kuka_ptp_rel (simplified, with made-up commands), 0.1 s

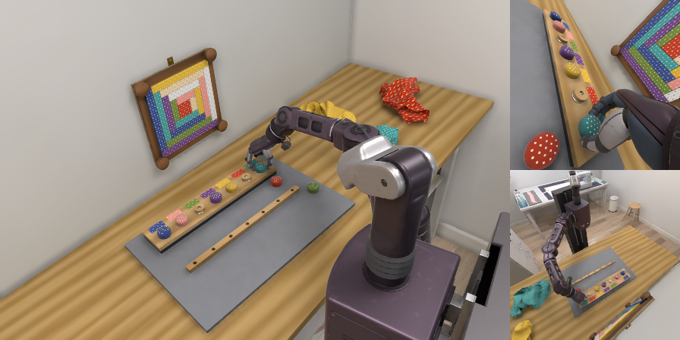R joints 80 59 -86 47 117 -55 -49, 584 -437 50, 2 0 -100, 89 45 1, 33, tips 12 16 105, 21 61 105, 6 61 105, -9 36 47, -18 35 42. Torso joints 601. Base. Camera -37 399 881, 47 -62 -63, -83 -55 -9

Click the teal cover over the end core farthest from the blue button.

PTP_REL {A1 0.71, A2 0.32, A3 -0.05, A4 0.66, A5 -0.54, A6 -0.44, A7 0.76}
GRIP(40.9)
SET_thumb({thumb_x 0.0, thumb_y -3.6, thumb_z -0.2})
SET_index({index_x 0.1, index_y 3.9, index_z 0.1})
SET_middle({middle_x 0.0, middle_y 3.9, middle_z 0.1})
